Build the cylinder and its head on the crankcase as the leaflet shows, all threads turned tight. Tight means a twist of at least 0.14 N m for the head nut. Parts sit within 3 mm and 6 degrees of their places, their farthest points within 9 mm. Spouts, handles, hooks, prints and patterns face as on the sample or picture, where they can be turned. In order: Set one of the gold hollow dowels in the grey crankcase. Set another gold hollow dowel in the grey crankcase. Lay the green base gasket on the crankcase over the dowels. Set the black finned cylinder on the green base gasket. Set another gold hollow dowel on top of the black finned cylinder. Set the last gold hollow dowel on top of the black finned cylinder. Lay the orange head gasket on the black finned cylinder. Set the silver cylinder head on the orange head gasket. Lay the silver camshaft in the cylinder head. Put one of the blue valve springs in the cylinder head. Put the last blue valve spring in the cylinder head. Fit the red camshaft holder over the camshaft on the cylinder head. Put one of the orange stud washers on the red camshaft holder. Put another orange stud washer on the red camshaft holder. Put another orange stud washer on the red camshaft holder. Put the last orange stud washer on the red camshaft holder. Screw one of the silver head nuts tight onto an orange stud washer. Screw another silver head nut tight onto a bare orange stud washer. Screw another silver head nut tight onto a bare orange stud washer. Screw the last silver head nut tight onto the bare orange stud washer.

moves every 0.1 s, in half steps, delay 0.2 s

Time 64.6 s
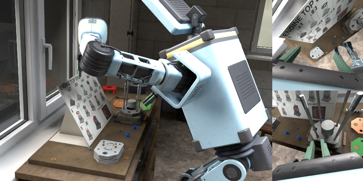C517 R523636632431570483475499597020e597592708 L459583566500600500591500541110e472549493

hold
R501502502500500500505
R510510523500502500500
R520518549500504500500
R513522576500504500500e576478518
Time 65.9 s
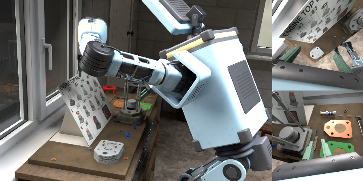C517 R513642668430571489484500599025e614582713 L459583566500600500591500541110e472549493

R424506581500506500500
R421508576e432482490
R417512571501504498500
R412512565502504501500
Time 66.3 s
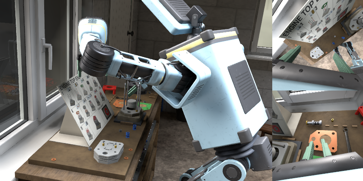C517 R497642687430571492489500599025e605578712 L459583566500600500591500541110e472549493

R416516558502504501500
R432514546
R452510533500502500500
R474508518
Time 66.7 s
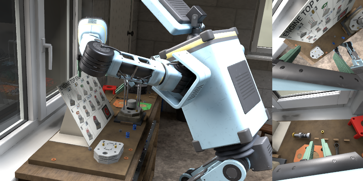C517 R478645702430571494491499600025e588577708 L459583566500600500591500541110e472549493

hold
hold
hold
hold
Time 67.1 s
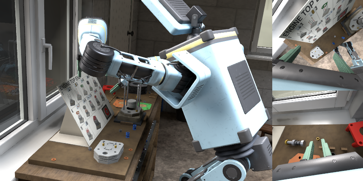C517 R472647707429571495492500600025e582581704 L459583566500600500591500541110e472549493

R484518500
R469534498498500499500
R466538495
R471530499
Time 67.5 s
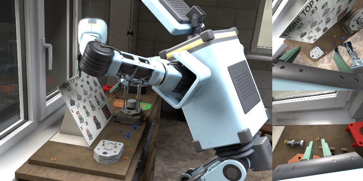C517 R470648707429571495492499600025e580582704 L459583566500600500591500541110e472549493

R476526498
R480522499
R488512499
hold
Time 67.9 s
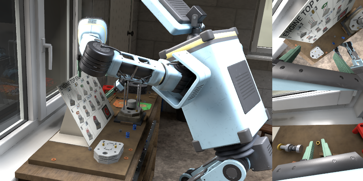C517 R464655706430571494492500600025e573589697 L459583566500600500591500541110e472549493

R500500500
R502500501500500500474
hold
hold
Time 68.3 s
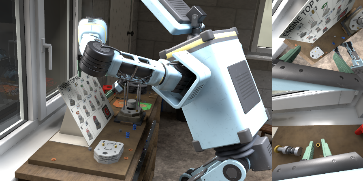C517 R462657706430571494492500600025e571591696 L459583566500600500591500541110e472549493

hold
hold
hold
R501478498
R505454491500496500500
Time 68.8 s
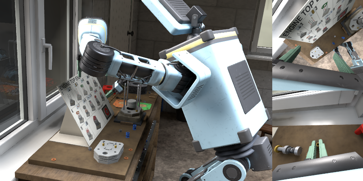C517 R462657706430571494492500600011e572591696 L459583566500600500591500541110e472549493

R516436473500484500500
R528432452501474498500
R533426439500468500500e540458529
R536424435500464500500e534462526
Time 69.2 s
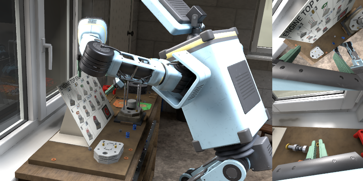C517 R465646702430571489484500599011e575586699 L459583566500600500591500541110e472549493

R538426436498464499500e532470521
R539426434498464499500
R539424434498464499500
R541424434498464499500
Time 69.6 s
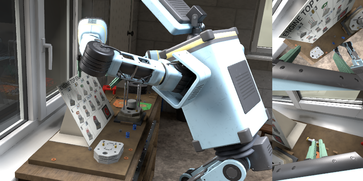C517 R473630688435571472460500592011e583577705 L459583566501600500591499541110e472549493

R541424434498464499500
R539426434500462500500
R543432431500458500500
R547438426498452499500
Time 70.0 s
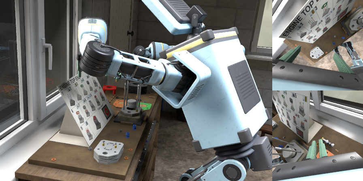C517 R482614674445571455437500578011e587572708 L459583566500600500591500541110e472549493

R553452419498444499500e485488494
R555470418498440499500
R547484432498448499500
R534496451501462498500
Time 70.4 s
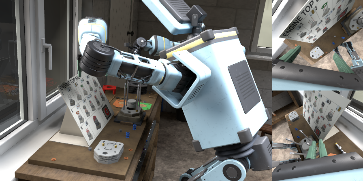C517 R493602657466570438413500549011e586568708 L459583566500600500591500541110e473549493

R517498476500480500500
hold
R500502500
hold
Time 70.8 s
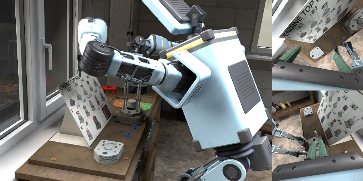C517 R499600649481570431404500527011e583569706 L459583566500600500591500541110e472549493

hold
hold
R500512500501500498500
R500524500502500499500
R500528500
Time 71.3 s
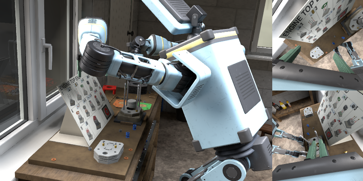C517 R499600649481570431404501527011e583569706 L459583566500600500591500541110e473549493

R500524500
hold
R500504500
hold
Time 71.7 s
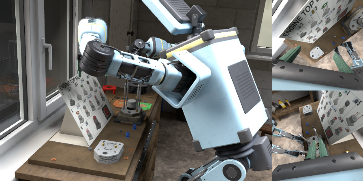C517 R499606648482571432404501527011e582571706 L459583566500600500591500541110e473549493

hold
R500526500
R500552500
R500568500e501528498
R500576500e499528498
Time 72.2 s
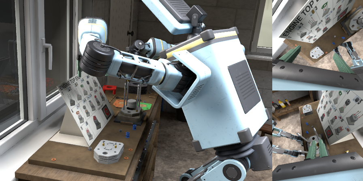C517 R499608648481571432404501527011e583573706 L459583566500600500591500541110e473549493

R500580500
R500582500
R500580500
R500586500
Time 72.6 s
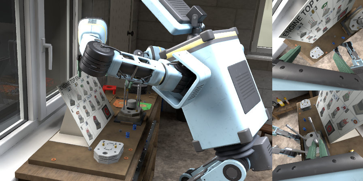C517 R499623648482571432404501527010e583579705 L459583566500600500591500541110e472549493

R500578500
R500560500
R500534500504500499500
R502526501
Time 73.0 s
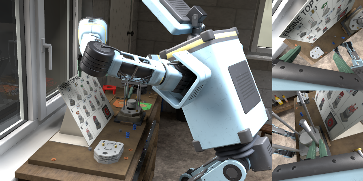C517 R499637649482570431404501527010e582587703 L459583566500600500591500541110e472549493

R502534501
R500538500
R500536500
R502532501
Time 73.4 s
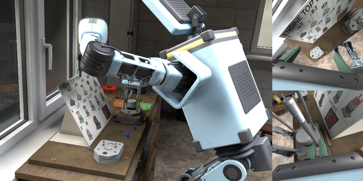C517 R499642648481571432404500527010e582589703 L459583566500600500591500541110e472549493

R502526501
hold
hold
R500514500502500499500
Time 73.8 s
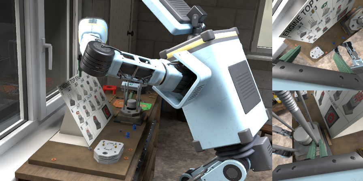C517 R499644648481570432404500527010e582591702 L459583566500600500591500541110e472549493

R500502500501500498510
R500500500500500500500
hold
hold
R500496500
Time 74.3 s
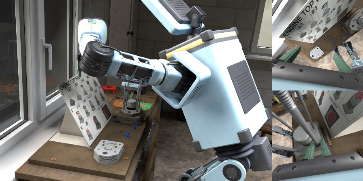C517 R499644648481570431404501527020e582591702 L459583566501600500591499541110e472549493

R500484506
R504472516e506478508
R511468536
R515474552
